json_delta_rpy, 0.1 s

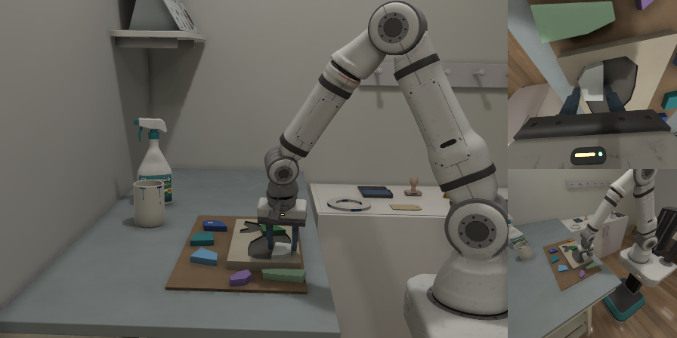R 440 -215 51, -2 -32 -95, 100 -6 0, 47. Base. Camera 405 1017 509, 8 -97 -22, -100 -9 1

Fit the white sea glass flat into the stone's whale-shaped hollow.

{"arm": {"position": {"x": -0.6, "y": -0.6, "z": 1.8}, "grip": 0.51}}
